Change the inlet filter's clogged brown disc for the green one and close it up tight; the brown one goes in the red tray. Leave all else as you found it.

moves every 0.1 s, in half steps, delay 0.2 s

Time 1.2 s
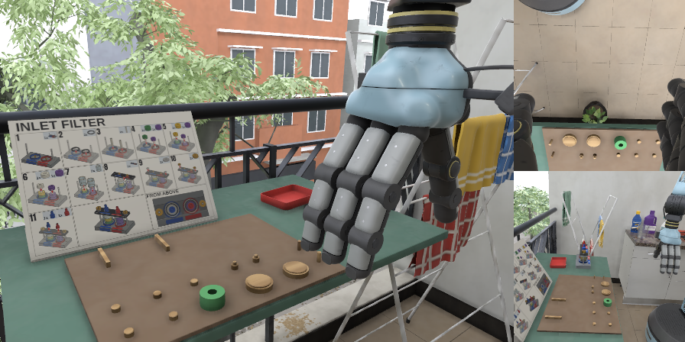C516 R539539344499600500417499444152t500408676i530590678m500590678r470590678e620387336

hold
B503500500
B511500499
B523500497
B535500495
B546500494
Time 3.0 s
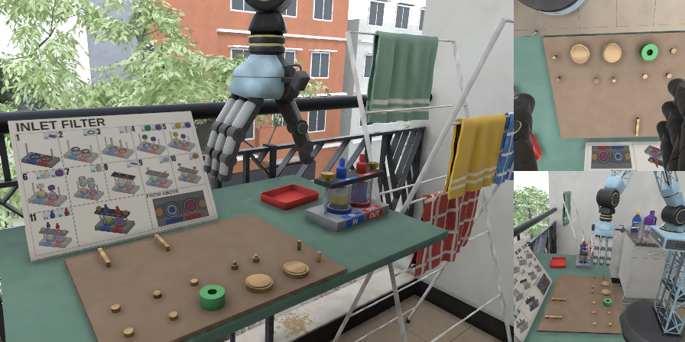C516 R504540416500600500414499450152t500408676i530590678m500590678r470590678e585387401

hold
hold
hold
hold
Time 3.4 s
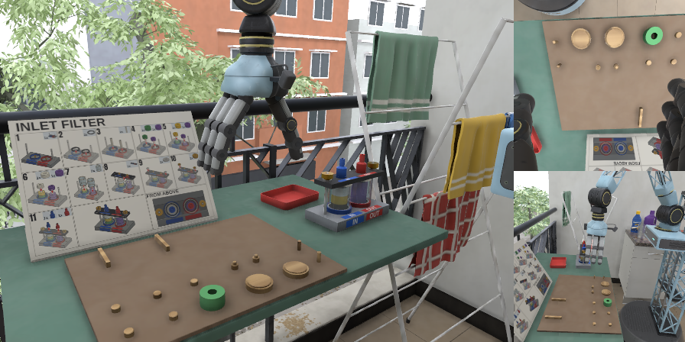C516 R501540422500600500413499450152t500408676i530590678m500590678r470590678e581387409

hold
hold
hold
Ri500504499r500504499
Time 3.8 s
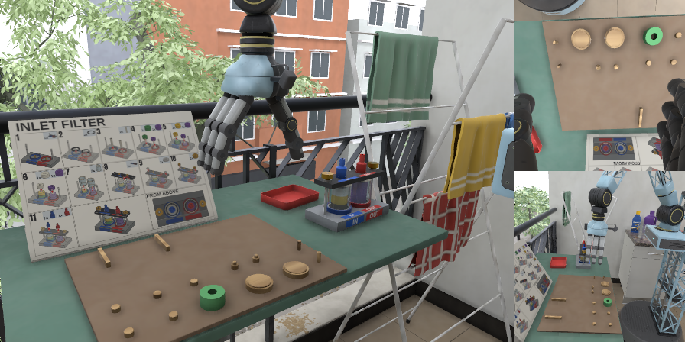C516 R501540422499600500414499450152t500408676i530590678m500590678r470590678e581387409

Ri500514494r500514494
Ri500522488r500522488
Ri500521488r500521488
Ri500516489r500516489
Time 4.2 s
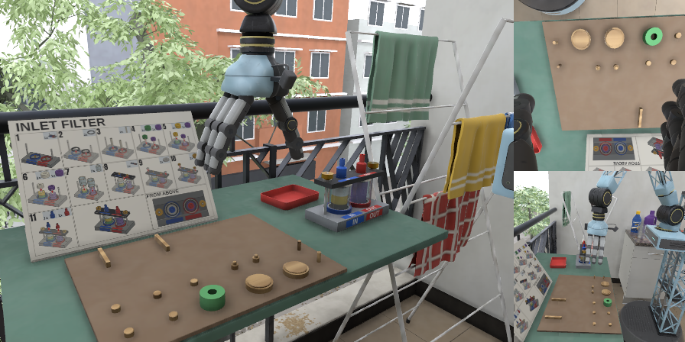C516 R501539422499600500414499450152t500408676i530598675m500590678r470598675e581387408

Ri500513490r500513490
Ri500509492r500509492
Ri500511491r500511491
Rt500501500i500507494r500507494
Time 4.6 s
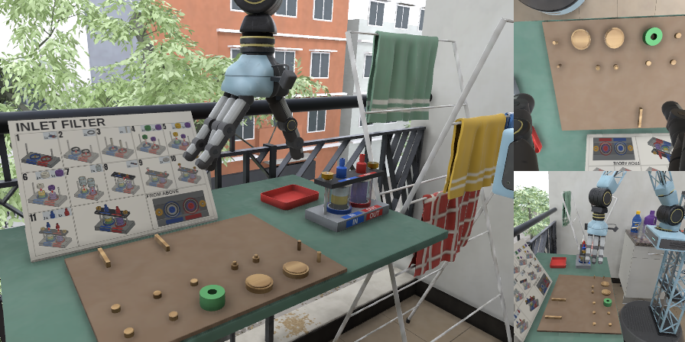C516 R501539422499600500414499450152t500407676i530617664m500590678r470617664e581387408

R505488504500504500500t500504500m500496500
R511472512500510500500t500507500m500493500
R524470524500518500500t500510500m500490500
R536482534500528500500t500511500m500490500
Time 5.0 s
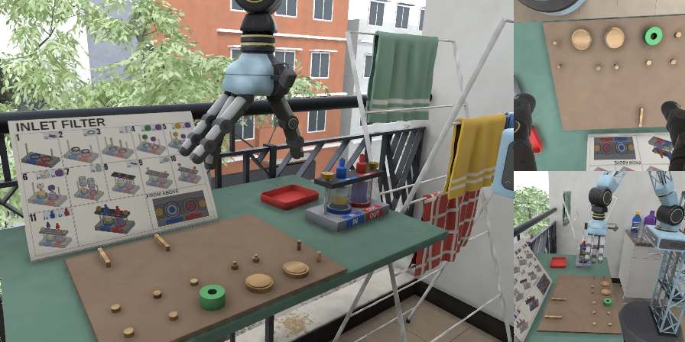C516 R502538422499600500413499451152t500410676i530625657m500588678r470625657e582387408

R544496542500536500500t500510500m500489500
R546502547500540500500t500508499m500489499
R548504548500540500500t500506499m500490499
R548506548500538500500t500506499m500490499
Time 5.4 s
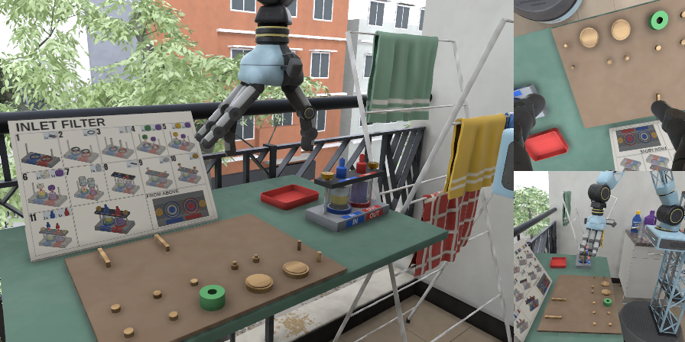C516 R509535429499600500405499470129t500422677i530625657m500574679r470625657e587384407

R549508546501538498500t500506500m500490500
R549506546501540498500t500508500m500489500
R548506548500540500500t500509500m500488500
R548506548500538500500t500509500m500488500
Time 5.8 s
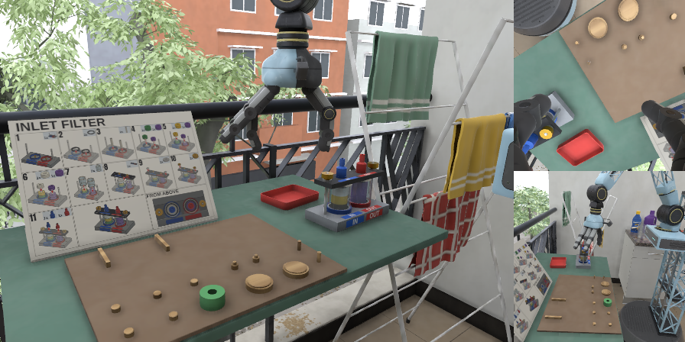C516 R519536439500600500400500497110t500429676i530625657m500562678r470625657e591382408

R548506548500538500500t500509500m500488500
R548506548501540498500t500509500m500488500
R549506546501540498500t500509500m500488500
R549506546500540500500t500509500m500488500
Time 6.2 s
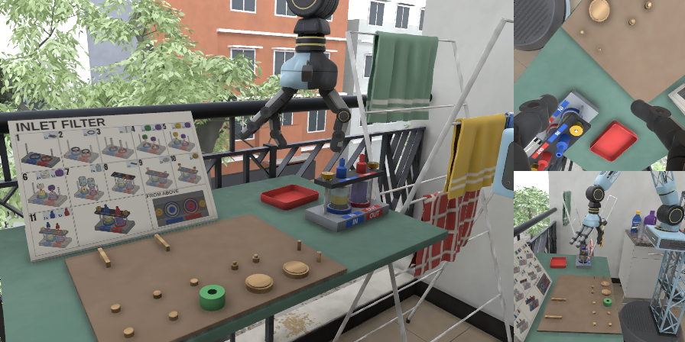C516 R528538449499600500403499525087t500438676i530625657m500548678r470625657e594382409

R548506548500538500500t500509500m500488500
R548506548500538500500t500509500m500489500
R548506548501540498500t500511500m500496500
R549506546501540498500t500512500m500496500
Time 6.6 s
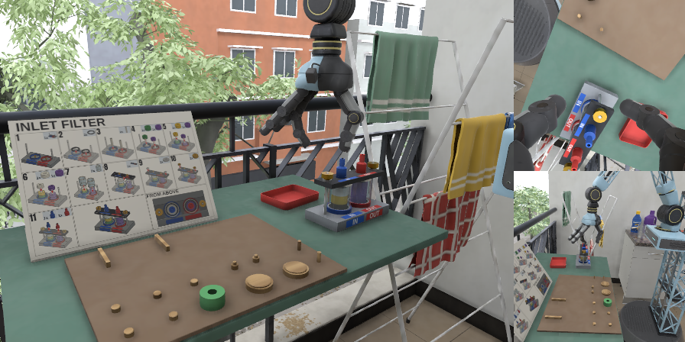C516 R538539458500600500414500551063t500448676i530625657m500534678r470625657e596381411

R546508543500536500500t500512500
R540512539500532500500t500512500
R531520530500526500500
R519528520502516499500t500511497i500498502m500482495r500498502
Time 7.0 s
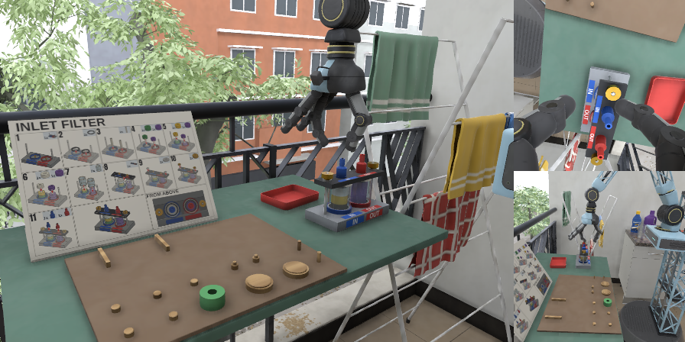C516 R546540467500600499428500570048t500458676i530625657m500529678r470625657e598382414

R510524509t500501500i500499500m500499501r500499500
R501512502500502500500t500503500m500502501
R500502500i500502498r500502498
hold
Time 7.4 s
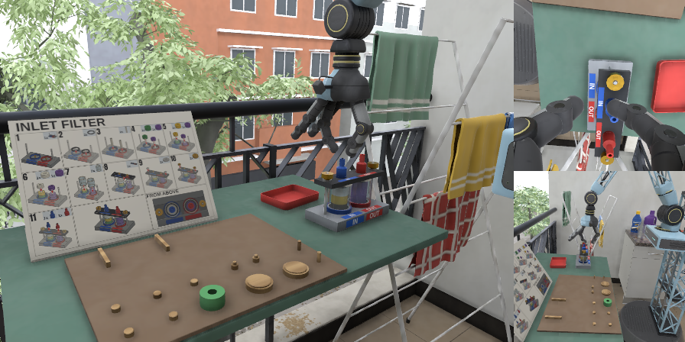C516 R551545471500600500438500579030t500468675i530622659m500521677r470622659e596384417

hold
R488512507
R475524515
R467534519
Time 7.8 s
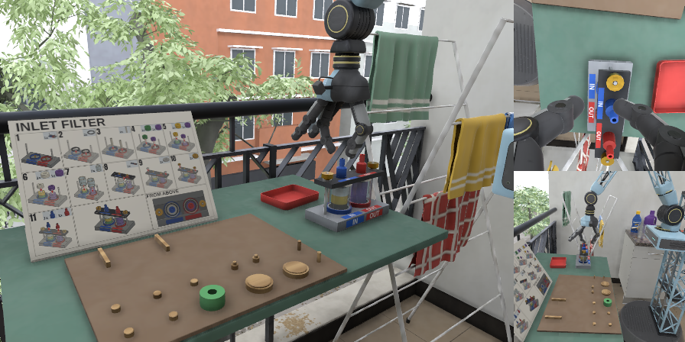C516 R551545471500600500438500579035t500469676i530623659m500527678r470623659e596384417

R472532517
R485532508502500501500
R494530505
R500522500
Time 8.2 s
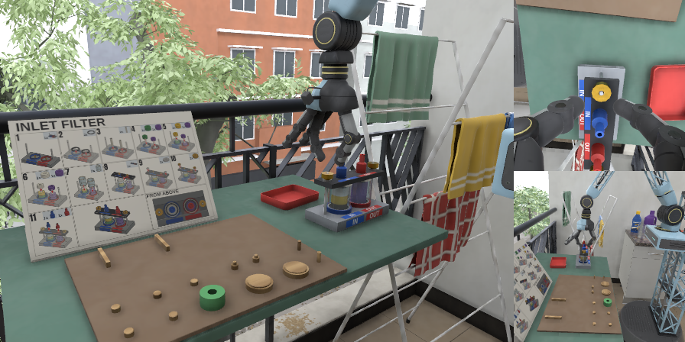C516 R545552475500600499438501579035t500469676i530623659m500527678r470623659e591389422

hold
hold
hold
hold
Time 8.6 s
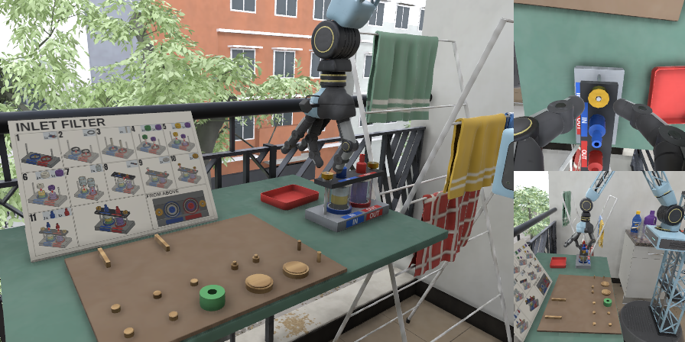C516 R545555475500600500438500579035t500469676i530623659m500527678r470623659e589392424

R508506507
R517514512
R522520517
R521520515
R512520508
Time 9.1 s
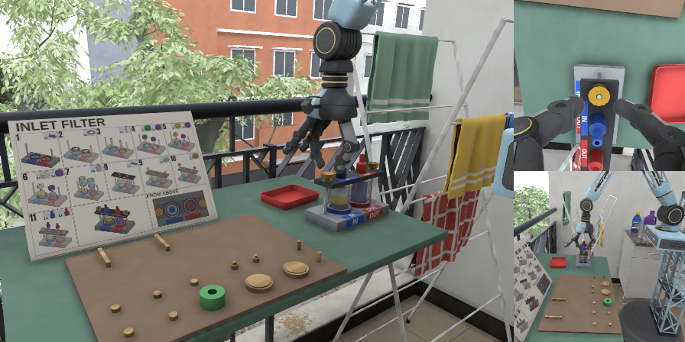C516 R546556476500600500438500579035t500469676i530623659m500527678r470623659e589392426

R506520500
R513514483
R522504467
R502498467
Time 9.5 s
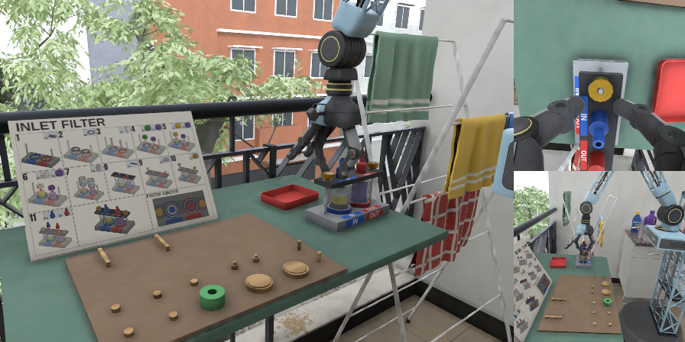C516 R549561478500600500438500579035t500469676i530623659m500527678r470623659e589394429

R470498476
R453502467
R456500460m500493498
R454498499m500489498
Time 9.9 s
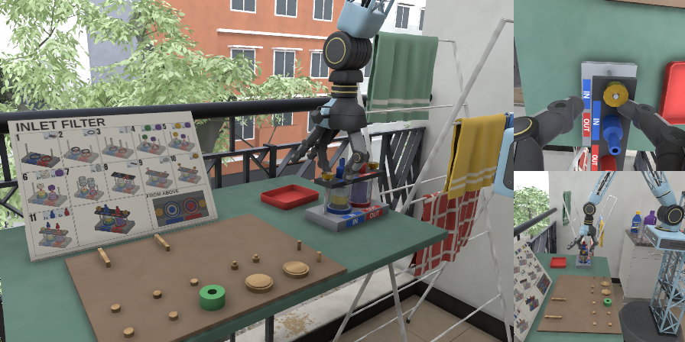C516 R550561473500600501439499579041t500469676i530623659m500534679r470623659e588393427

R450500550m500488497
R478502560m500495499
R520500537m500501500
R543496536
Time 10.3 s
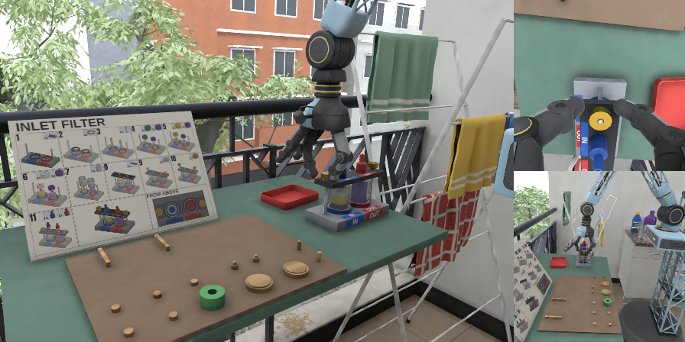C516 R540561473500600500438500579034t500469676i530623659m500527678r470623659e583395426

R543500544t500507499
R547500504t500509499
R550498450t500511498
R521496437t500505499
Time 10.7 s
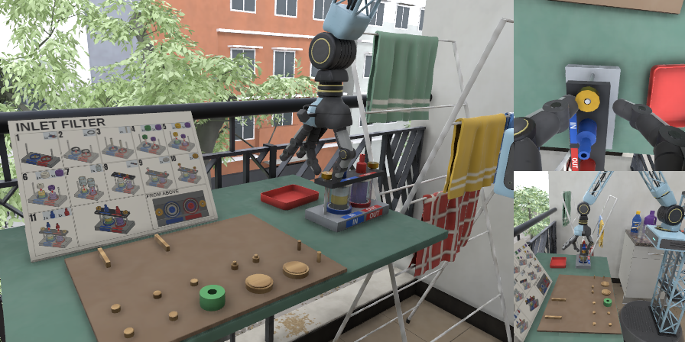C516 R545561480500600500439500579041t500463677i530623659m500527677r470623659e587396430

R478498462t500501500
R455504468t500498500
R458502460m500493499
R454498499m500490499
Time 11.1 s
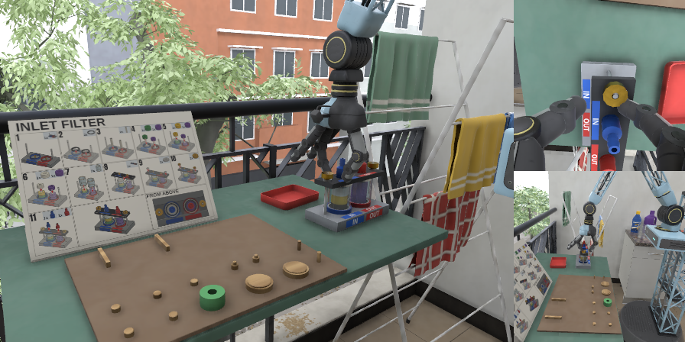C516 R549561473499600501439499579039t500472676i530623659m500534679r470623659e588393426

R450498550m500488498
R478502560m500494499
R521502535m500500499
R543498536m500502501
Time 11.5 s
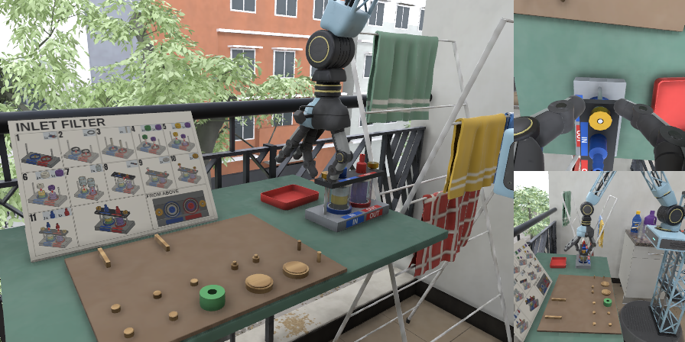C516 R540561473500600500438500579034t500470676i530623659m500527678r470623659e583395426

R541500544t500506499m500503501
R546500506t500509499
R552498453t500510498m500501500
R523496438t500506499
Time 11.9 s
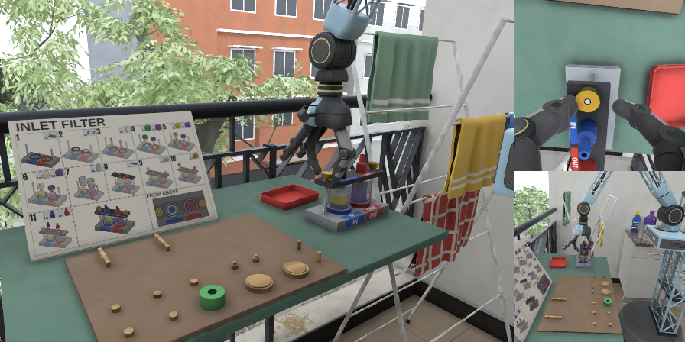C516 R545561480500600500439500579041t500463677i530623659m500527678r470623659e587396430

R478498462t500501500
R455502468t500499500m500497499
R458502460t500498500m500493498
R454498499m500490498
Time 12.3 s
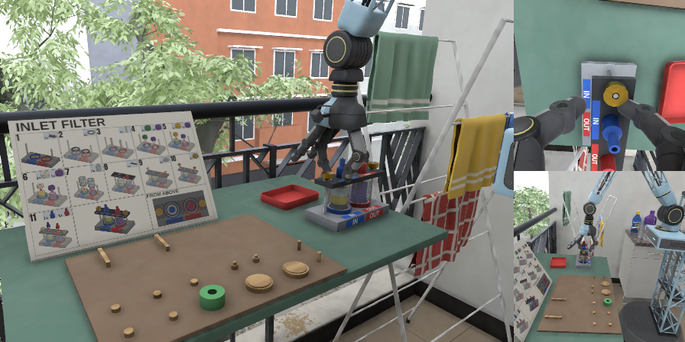C516 R550561473499600501439499579039t500472675i530623659m500534679r470623659e589393426

R450500550m500488497
R476502560m500494499
R521502535m500500501
R543496536m500502501
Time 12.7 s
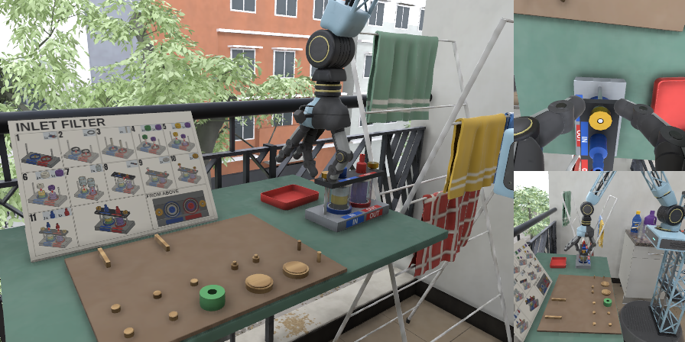C516 R540561473500600500438500579034t500470676i530623659m500527678r470623659e583395426

R540500548t500506500
R532500524t500509499
R529500486t500511498m500501500
R521498473t500508498
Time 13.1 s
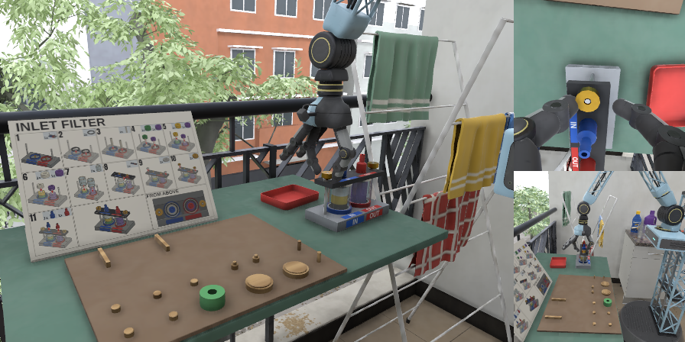C516 R544561479500600500439500579041t500463677i530623658m500527678r470623658e587396430

Rt500501500
R501500498t500498500
hold
hold
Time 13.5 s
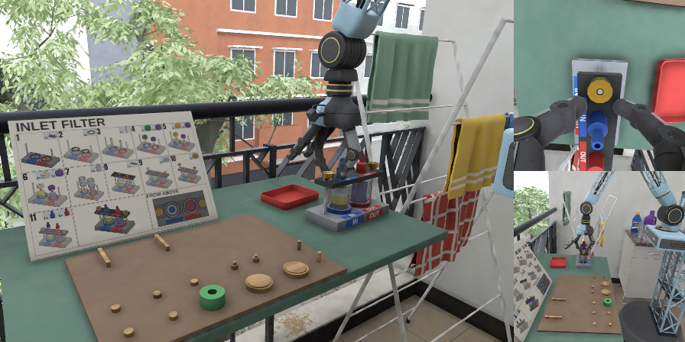C516 R549561478500600500438499579032t500473675i530623658m500528678r470623658e589394429

hold
hold
R499500502
hold
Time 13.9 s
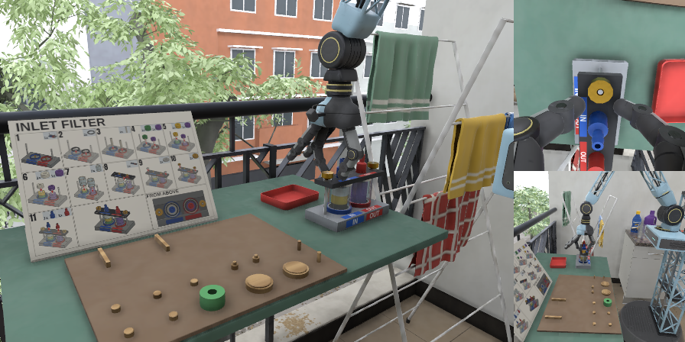C516 R549561478500600500438500579034t500470676i530623658m500528678r470623658e589394429

hold
hold
R516500482
R525502466
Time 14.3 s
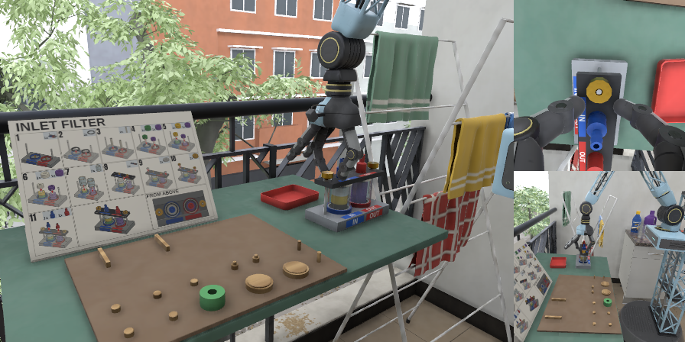C516 R549561478500600500438500579034t500470676i530623658m500528678r470623658e589394429

R502500465
R470498474
R455500468
R458502460m500493498
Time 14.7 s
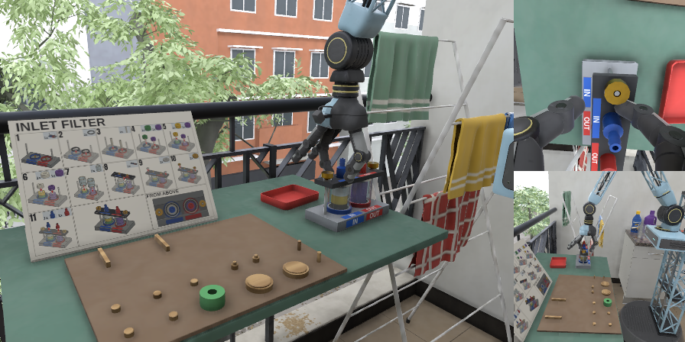C516 R551561474500600501439499579037t500470676i530623658m500531679r470623658e590393427

R452500498m500489498
R448500549m500488497
R478500560m500494499
R522500538m500500501
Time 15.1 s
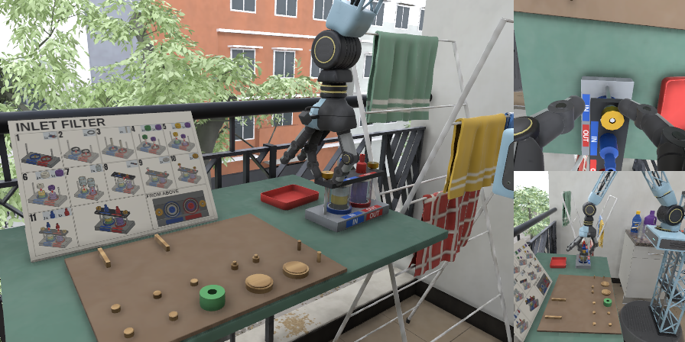C516 R543561469500600501439499579037t500470676i530623658m500531678r470623658e585394424

R543496536t500503500m500502501
R543500544t500507499
R546502506t500509499
R552500453t500510498m500501500
